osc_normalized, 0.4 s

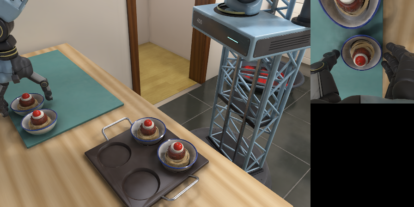R 846 -107 33, -1 0 -100, 100 7 -1, 126, tips 0 -76 176, 30 73 178, 0 73 178, -30 73 178. Base. Camera 694 754 552, -31 -75 -59, -92 39 -1

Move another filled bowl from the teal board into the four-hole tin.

[0.000, 0.000, 0.000, 0.000, 0.000, 0.000, -0.53, 0.000, 0.028, 0.000, 0.000, -0.045, 0.000, 0.000, -0.036, -0.001, 0.000, -0.041, 0.000, 0.000, 0.000, 0.000]
